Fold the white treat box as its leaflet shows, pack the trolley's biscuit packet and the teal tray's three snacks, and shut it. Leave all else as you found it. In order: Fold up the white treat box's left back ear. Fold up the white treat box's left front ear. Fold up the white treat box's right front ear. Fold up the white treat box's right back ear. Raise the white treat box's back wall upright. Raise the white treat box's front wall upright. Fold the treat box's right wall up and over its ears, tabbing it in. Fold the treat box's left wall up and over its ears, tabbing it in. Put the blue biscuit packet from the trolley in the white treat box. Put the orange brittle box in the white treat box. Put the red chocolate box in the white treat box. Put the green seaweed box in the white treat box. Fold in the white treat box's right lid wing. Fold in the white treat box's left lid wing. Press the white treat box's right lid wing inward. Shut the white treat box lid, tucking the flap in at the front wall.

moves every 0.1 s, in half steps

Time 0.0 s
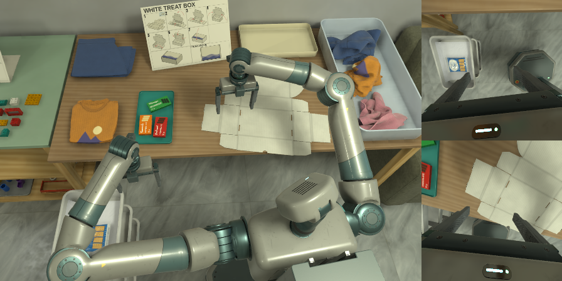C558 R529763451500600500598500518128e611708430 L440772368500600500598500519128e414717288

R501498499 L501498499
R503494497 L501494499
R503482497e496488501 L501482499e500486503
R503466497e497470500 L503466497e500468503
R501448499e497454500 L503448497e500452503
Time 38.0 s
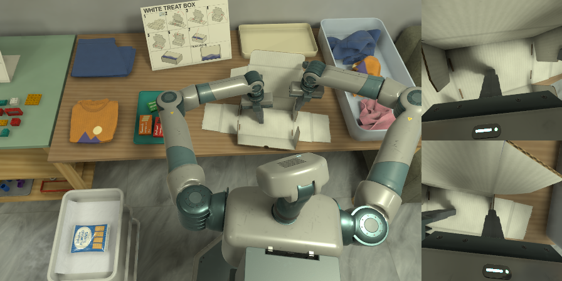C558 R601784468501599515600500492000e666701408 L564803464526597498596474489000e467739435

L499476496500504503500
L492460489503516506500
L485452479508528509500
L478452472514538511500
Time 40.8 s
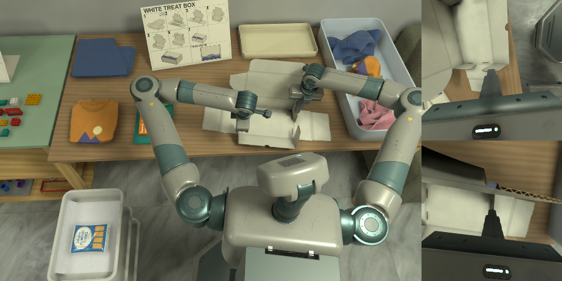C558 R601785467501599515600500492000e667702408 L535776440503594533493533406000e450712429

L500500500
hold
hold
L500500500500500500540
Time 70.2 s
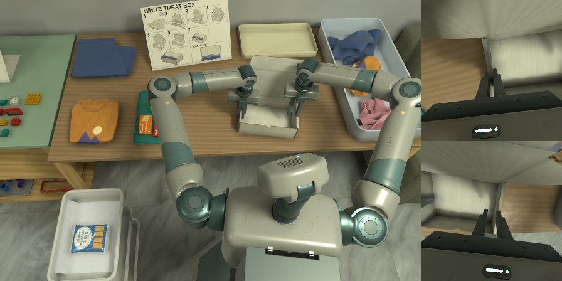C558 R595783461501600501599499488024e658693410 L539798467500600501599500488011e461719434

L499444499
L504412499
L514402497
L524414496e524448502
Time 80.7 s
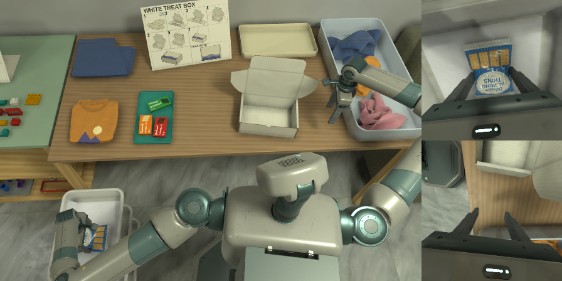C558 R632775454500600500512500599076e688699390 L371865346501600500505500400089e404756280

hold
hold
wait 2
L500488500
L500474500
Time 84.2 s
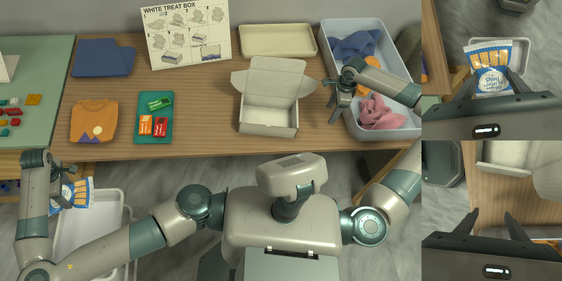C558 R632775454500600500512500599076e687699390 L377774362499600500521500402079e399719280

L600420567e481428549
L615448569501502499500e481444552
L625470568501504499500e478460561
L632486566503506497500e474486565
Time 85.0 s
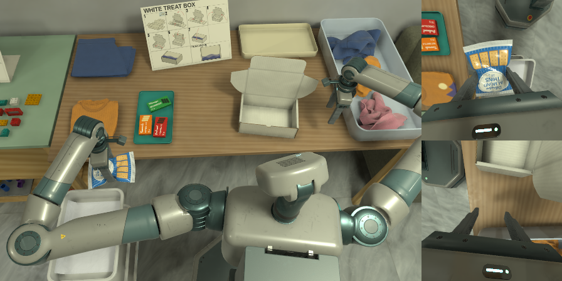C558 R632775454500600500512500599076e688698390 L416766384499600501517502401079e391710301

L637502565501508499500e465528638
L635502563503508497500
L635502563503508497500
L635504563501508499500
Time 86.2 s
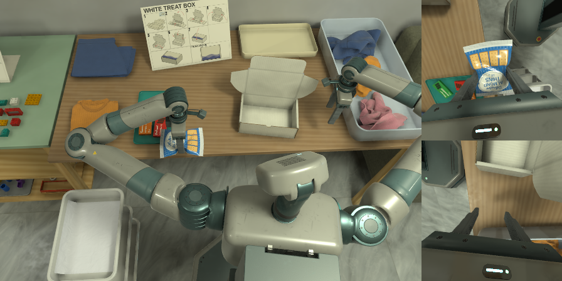C558 R632775454500600500512500599076e688698390 L479768416500600504504504400079e400728386

Re497500503 L635500563503508500500e601468640
L635500563503508500500e602462627
Re499508504 L634500565503508500500e609468617
L634502565503508500500e612474609
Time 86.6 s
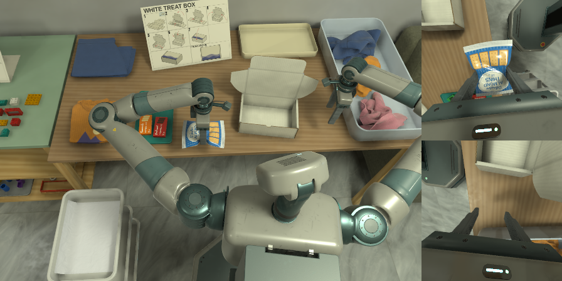C558 R632775454500600500512500599076e688698390 L500769426500600504500504400079e417723407

L634502565503508497500e616468596
L634502565503508497500e615468586
L634500565503508497500
L632502566504508499500
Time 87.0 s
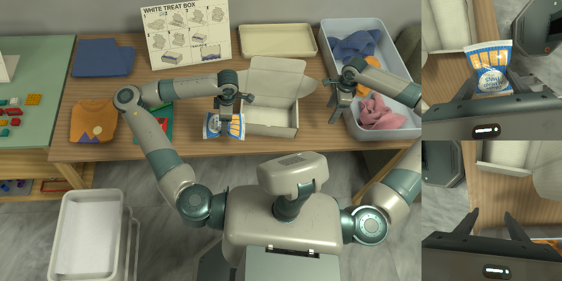C558 R632775454500600500512500599076e688699390 L521769437500600505496505400079e435718422

L632502566504508499500
L632502566504508499500
L632502566
L632502566501508499500
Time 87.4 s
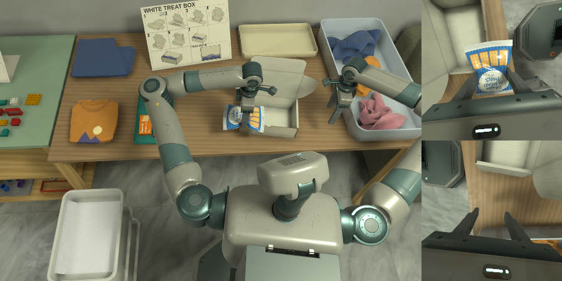C558 R632775454500600500512500599076e688699390 L542770447500600506492506401079e456717432

L632502569
L628502573503506497500
L621502577
L601500569
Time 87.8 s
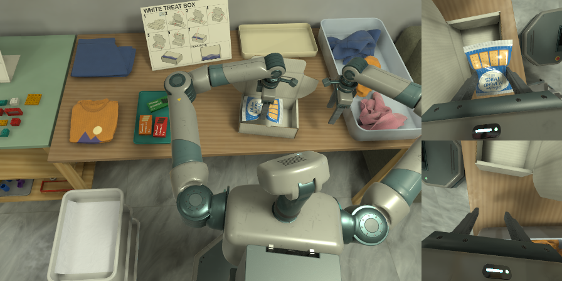C558 R632775454499600500512500599076e688698390 L562771459500600506489506401079e477717437

L577498556
L546498536
hold
hold
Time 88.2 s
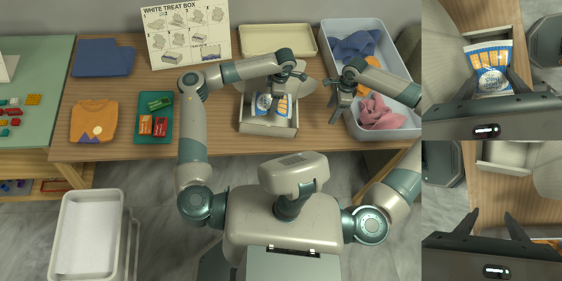C558 R632775454499600500512500599076e688698390 L570771464501600506489506401079e488717438

hold
hold
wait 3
L493496499
hold
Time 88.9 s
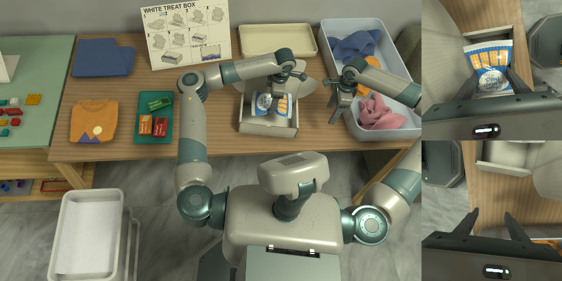C558 R632775454499600500512500599076e688698390 L570771465501600507489507401079e488717438

hold
hold
hold
hold
L497516500e500502500
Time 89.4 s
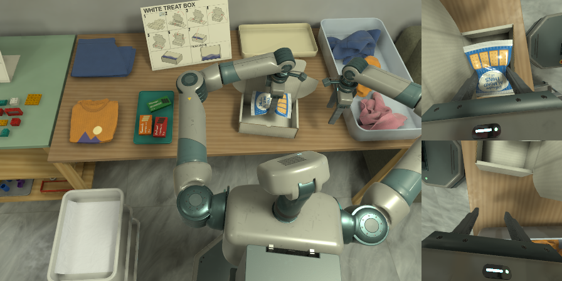C558 R632775454499600500512500599076e688698390 L570771465501600507489507401079e487717438

L496536501503500500500e499518501
L496564504e496532501
L497584506503500500500
L496596507
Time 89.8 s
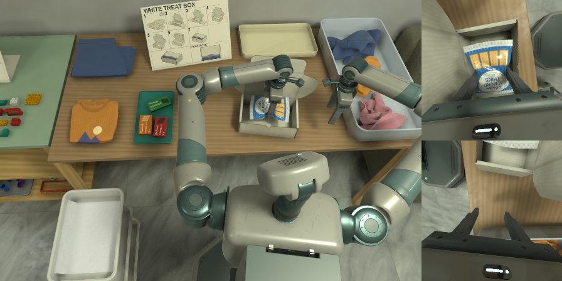C558 R632775454499600500512500599076e688699390 L569781466501600508489508401079e487720439

L499598507
L499592507
L499582504
L500566503
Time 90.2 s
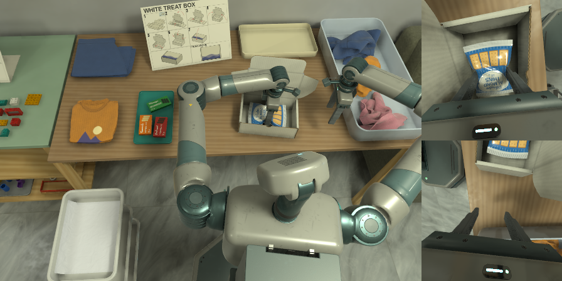C558 R632775454499600500512500599076e688699390 L569795467501600508489508401079e487729439

L500550500
L499532499
L499514499501500499500
hold
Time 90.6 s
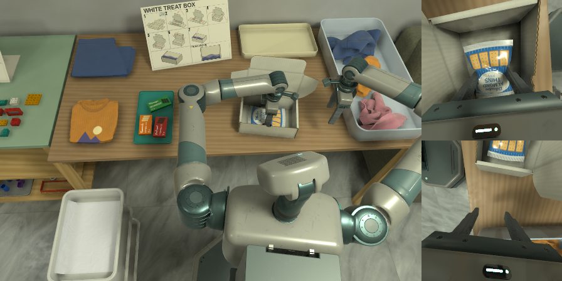C558 R632775454499600500512500599076e688699390 L569801467501600508489508401079e487733438

hold
hold
hold
hold
L499500499
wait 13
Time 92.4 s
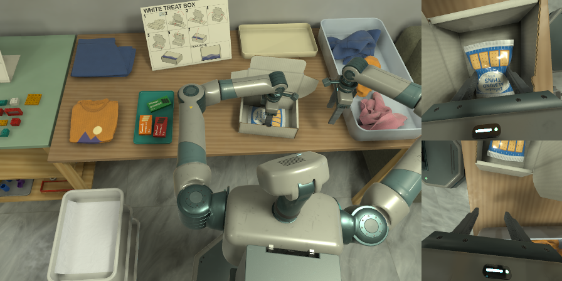C558 R632775454499600500512500599076e688699390 L569801467501600508489508401079e486734438

hold
hold
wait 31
L499496499500500500529
L499488499
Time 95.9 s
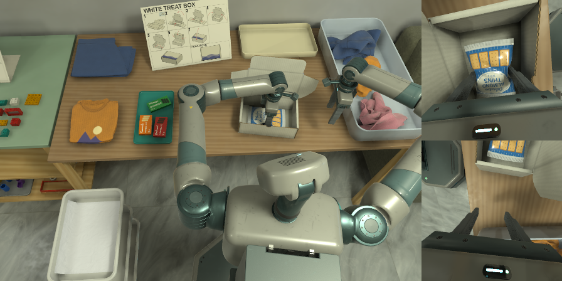C558 R632775454499600500512500599076e688699390 L569801467501600508489508401108e486734438

L497472497
L497450494
L497420486
L492394477497500500500e497440503
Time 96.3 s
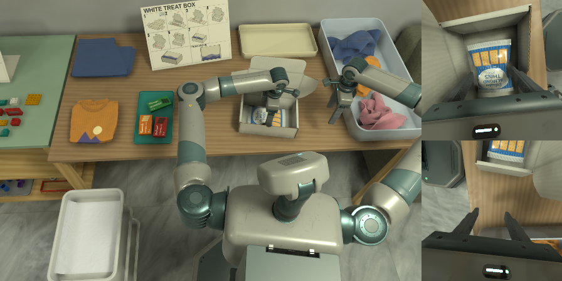C558 R632775454499600500512500599076e688699390 L569793466501600508489508401108e486731439

Re497502506 L473386470496500501500e480434500
L448392470493498501500
L413424477
L383454489494496500500
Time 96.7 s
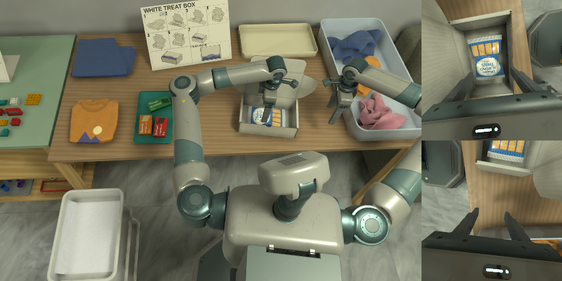C558 R632775454499600500512500599076e688699390 L561778462501600506489506401108e480721438

L364476499497496500500
L356486504497494500500
L354492509e377498464
L354494511497494500500
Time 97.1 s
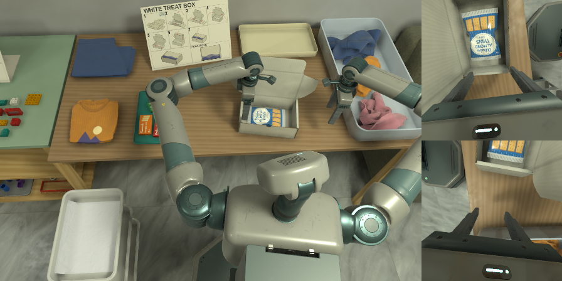C558 R632775454499600500512500599076e688699390 L539775464501600505492505400108e461721434

L353496513
L353498510497494500500
L353500504499494501500
L353500499
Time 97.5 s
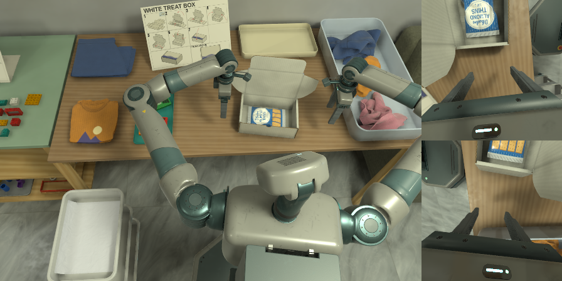C558 R632775454499600500512500599076e688699390 L516775465501600504495504400108e442721426

L354500492499496501500
L353500487499496501500e400504430
L354502483499494501500e406500427
L353502482499494501500
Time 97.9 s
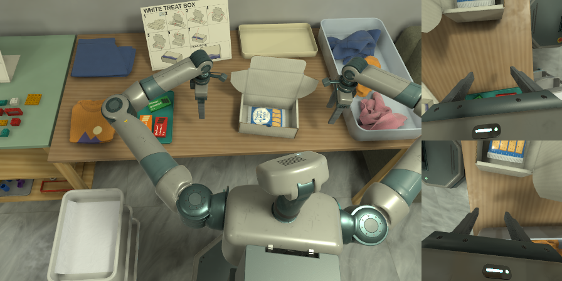C558 R632775454499600500512500599076e688699390 L493776464501600503498503400108e426722415

L355502480499494501500
L355500480497494500500
L355500480
L356500482499494501500
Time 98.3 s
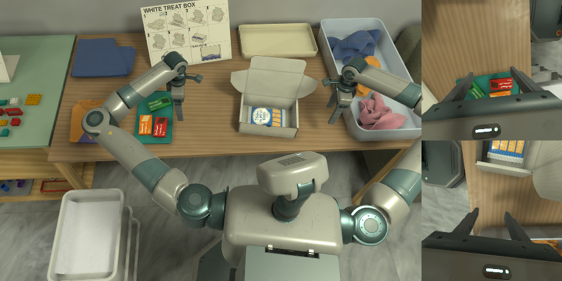C558 R632775454499600500512500599076e688699390 L470776461501600502500502400108e412723402

L356502482499494501500
L356504482
L356510482499494501500
L362524482499494501500e457504430
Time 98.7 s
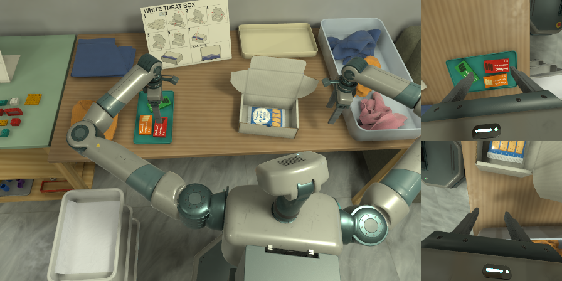C558 R632775454499600500512500599076e688699390 L447777459501600501503501400108e402724389

L380552483499494501500e464508440
L404578488499494501500
L435586491
L466576494499496501500
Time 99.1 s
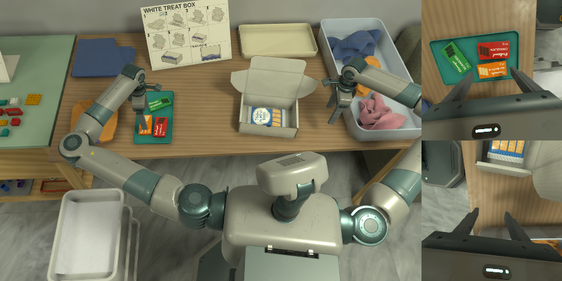C558 R632775454500600500512500599076e688699390 L433789457501600500506500400108e397726380

L484550496
hold
L500508497
hold
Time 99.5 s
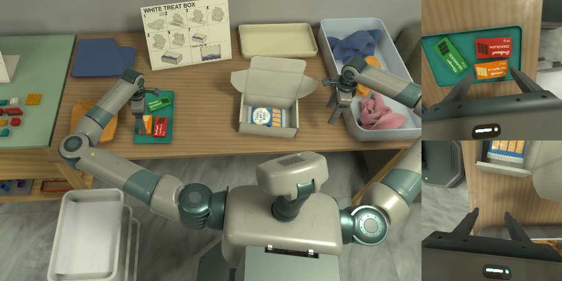C558 R632775454500600500512500599076e688699390 L431794457500600500507500400108e397728379

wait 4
L503496497
L504496499
hold
L504496499
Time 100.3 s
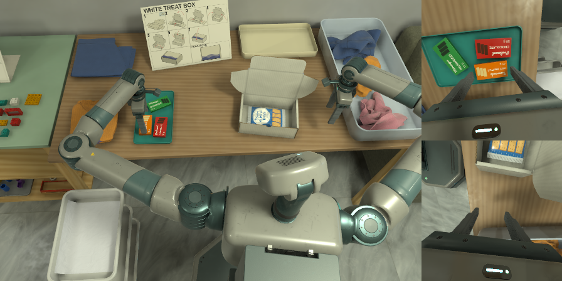C558 R632775454500600500512500599076e688699390 L432794457500600500507500400108e397728379

hold
hold
L499512499500500500513
L494528497
L494542497
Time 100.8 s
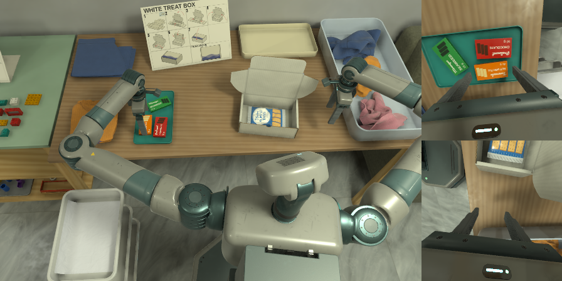C558 R632775454500600500512500599076e688699390 L432795457500600500507500400121e397728379

L496544496
L499532499
hold
hold
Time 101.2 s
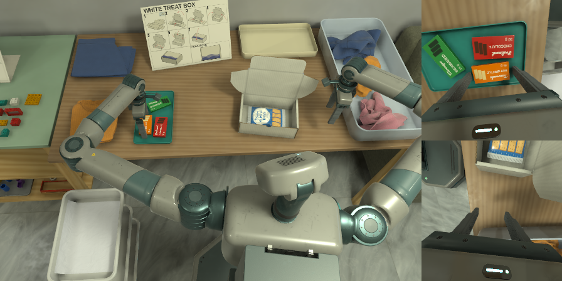C558 R632775454500600500512500599076e688699390 L431801457501600500507500400121e397730379

hold
hold
L501498499501502501479
hold
hold
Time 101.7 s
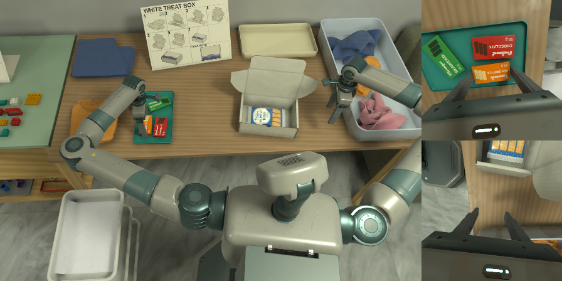C558 R632775454500600500512500599076e688699390 L431802457500600500507500400105e397730379

L500498497500500500500
L500494497
L500478497500498500495
L501454499500496500500
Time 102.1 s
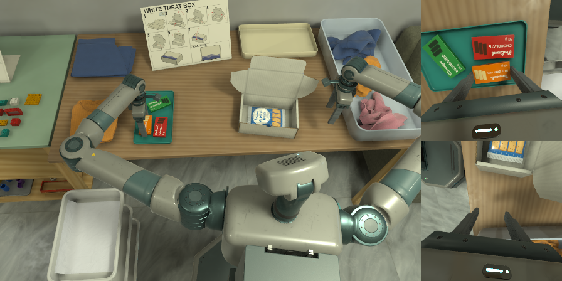C558 R632775454500600500512500599076e688699390 L431801457500600500507500400104e397730379

L503418497500488500500
L507390499500478500500
L528380500500466500500
Re497500503 L557386503500460500500e521468538
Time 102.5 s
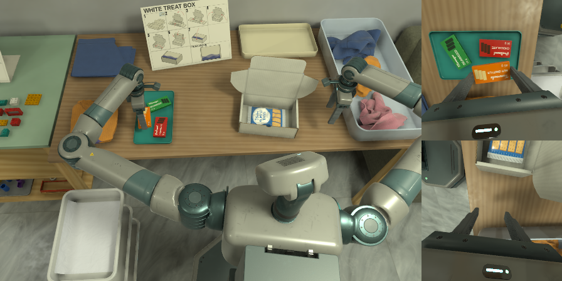C558 R632775454500600500512500599076e688699390 L433785457501600500519500402104e397727379

L589414508500458500500e531472557
L617444511499460501500
L633470513499462501500
L641484513500464500500
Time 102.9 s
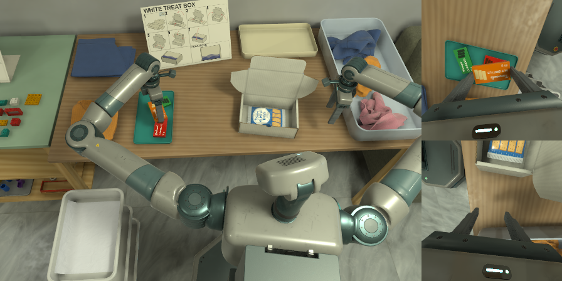C558 R632775454500600500512500599076e688699390 L450776459499600500540500408104e402723388

L644492513500464500500
L644496513500464497500
Re497500503 L644496513500464497500e570494586
L644496513500466497500
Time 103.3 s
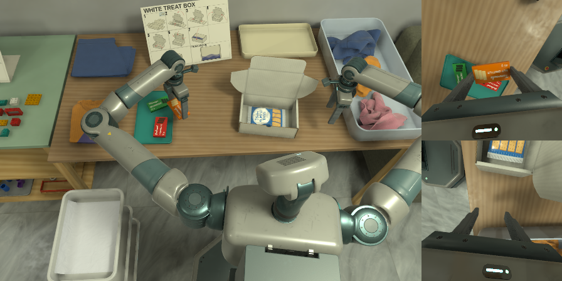C558 R632775454500600500512500599076e688698390 L473776462500600500557500418104e411723401

L644496513500466500500
L644496513500466500500
L646496514500464500500
L646494514501464499500e598494577
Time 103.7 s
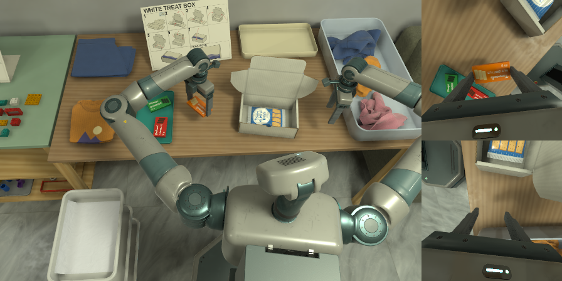C558 R632775454500600500512500599076e688698390 L495775464500600500572500431104e425722414

L644496513501464499500e603494573
L643496508501466499500e605488567
L644496501500464500500e611496565
L644496496500464500500e614492559
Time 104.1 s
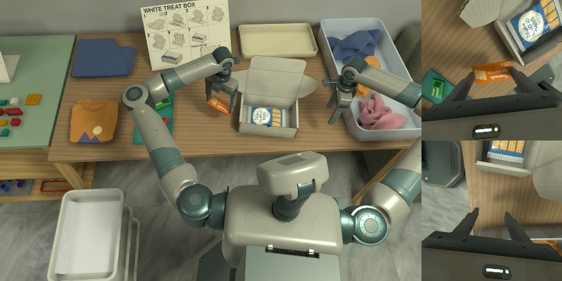C558 R632775454500600500512500599076e688698390 L518775466500600500584500446104e441720425

L644496490501464499500
L644498487501466499500
L643498491501466499500
L643498497501466499500
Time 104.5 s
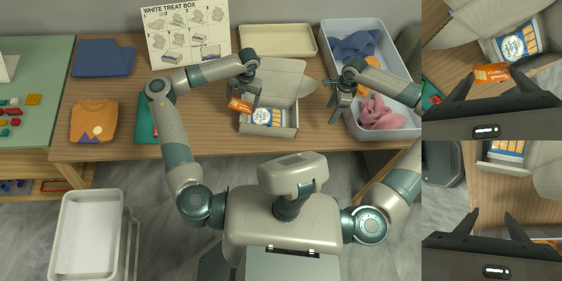C558 R632775454500600500512500599076e688698390 L540775464499600500593500463104e460719433

L643500508501464499500
L641504515501464499500
L631520520501466499500e631504520
L616542518501472499500
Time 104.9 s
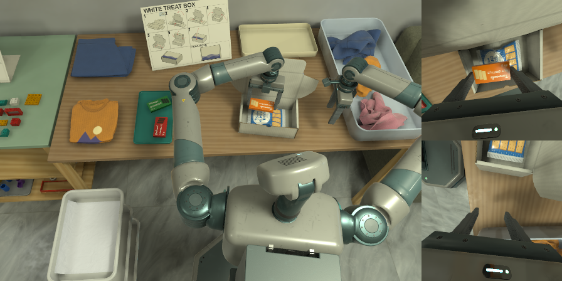C558 R632775454499600500512500599076e688698390 L562777467499600500598501482104e481719438

L580572513501480499500
L547596508
L517594503
L503576500
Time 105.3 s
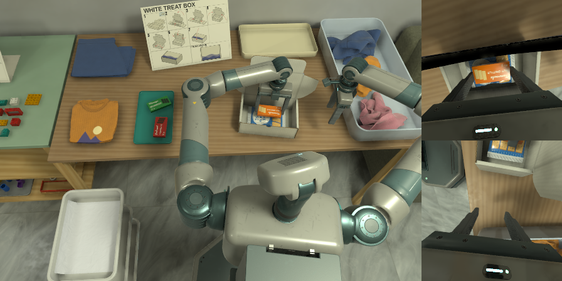C558 R632775454499600500512500599076e688698390 L571790468500600500599500488104e491726439

L499546499
hold
hold
hold
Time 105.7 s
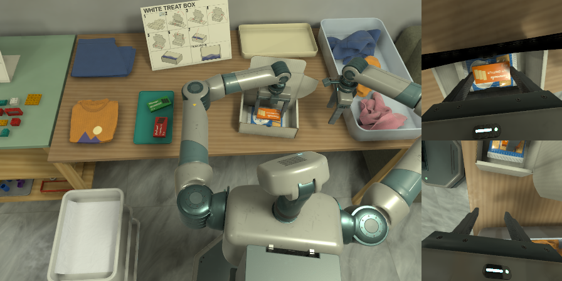C558 R632775454499600500512500599076e688698390 L571795468500600500599500488104e491730439

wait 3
L496498499
L493500499
hold
hold
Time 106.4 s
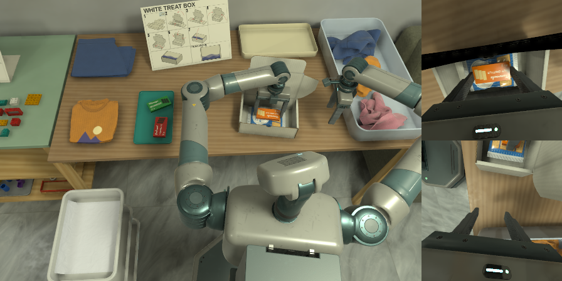C558 R632775454499600500512500599076e688698390 L570795468500600500599500488104e490730439

hold
hold
L499494499500500500517
L499486499
L499466499
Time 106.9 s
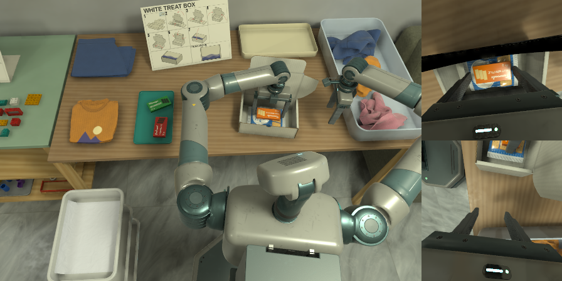C558 R632775454499600500512500599076e688698390 L570794468500600500599500488121e490730439

L497442497
L487412496e494450500
L470396495e479440498
L434412489500498500500e442448495
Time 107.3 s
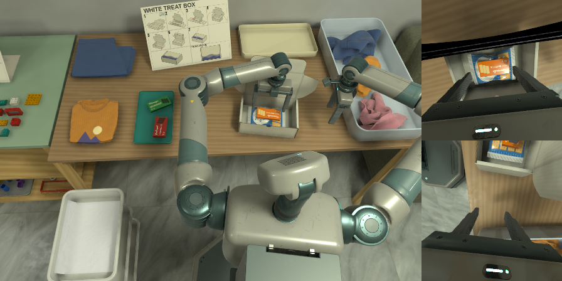C558 R632775454499600500512500599076e688698390 L568781468500600500599500488121e489723439

L397442486
L371472483500496500500
L357488483
L355496480499496501500
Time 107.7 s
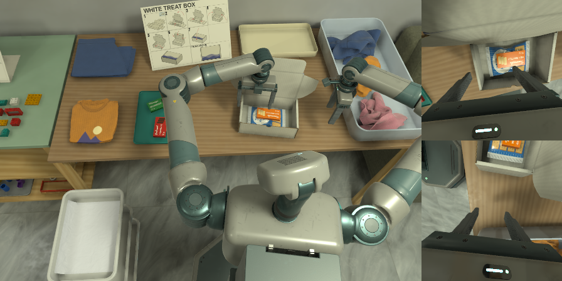C558 R632775454499600500512500599076e688698390 L549776466500600501599500490121e472719437

L355498480
L353500479499496501500
L355500480e375502449
L353500479
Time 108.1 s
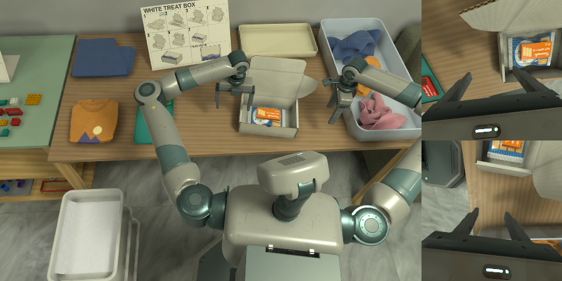C558 R632775454499600500512500599076e688698390 L526777463500600501600500491121e451721430

L355498480499498501500
L355498480499496501500
L355500480
L355500480
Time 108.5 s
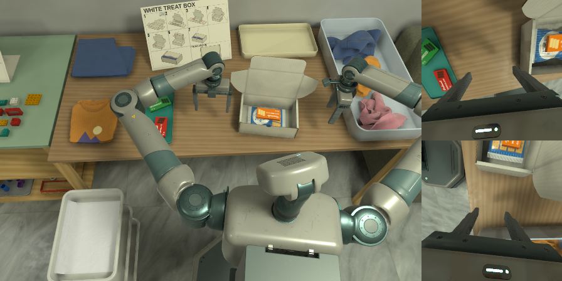C558 R632775454499600500512500599076e688699390 L503777461500600501600500493121e432721420

L355500480500498500500
L355498480500496500500e409502419
L355498480e415498416
L356498479
